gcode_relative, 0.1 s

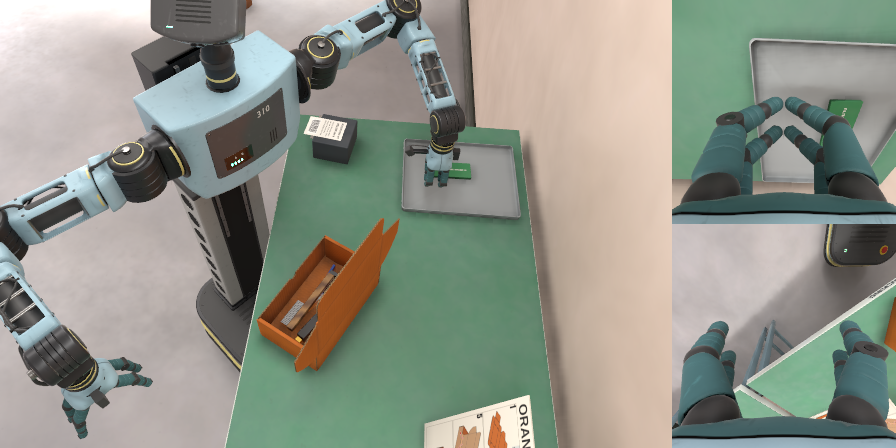R 330 -518 242, 0 0 -100, 0 100 0, 112, tips 19 -66 131, 19 66 131, -19 66 131, -19 -66 131. L 333 412 91, 0 0 -100, -68 74 0, 1, tips 19 9 131, 19 -9 131, -19 -9 131, -19 8 131. Base. Camera 826 -413 1220, -42 39 -82, 69 73 0

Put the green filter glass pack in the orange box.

T2 G91 G1 X-1.9 Y7.4 Z-1.0 A0.0 B0.0 C0.0 S36.0
T2 M100 (thumb) 0.0 12.1 0.0
T2 M100 (index) 0.0 -12.6 0.0
T2 M100 (middle) 0.0 -11.6 0.0
T2 M100 (ring) 0.0 11.6 0.0
